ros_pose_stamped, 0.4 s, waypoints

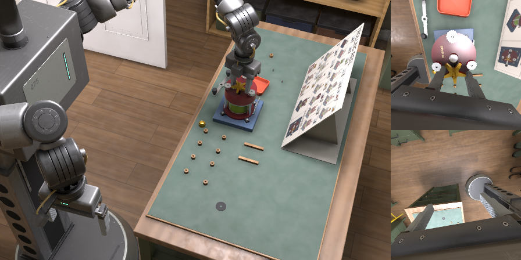R 440 -371 458, 0 0 -100, -99 -10 0, 110. L 556 429 182, 0 0 -100, 97 -25 0, 47. Base. Camera 868 -813 1418, -23 61 -76, 93 37 2
right_pose: {position: {x: 0.4403, y: -0.3709, z: 0.4580}, orientation: {x: 0.743, y: -0.669, z: 0.001, w: 0.001}}
right_gripper: {position: 0.1100}
left_pose: {position: {x: 0.5561, y: 0.4288, z: 0.1819}, orientation: {x: -0.791, y: -0.612, z: -0.001, w: 0.000}}
left_gripper: {position: 0.0467}
base: {forward: 0.0000, left: 0.0000, turn_left: 0.000}

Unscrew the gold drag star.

right_pose: {position: {x: 0.4402, y: -0.3709, z: 0.4581}, orientation: {x: 0.743, y: -0.669, z: 0.001, w: 0.001}}
left_pose: {position: {x: 0.5550, y: 0.4319, z: 0.1819}, orientation: {x: -0.420, y: -0.907, z: -0.001, w: 0.000}}
left_gripper: {position: 0.0386}
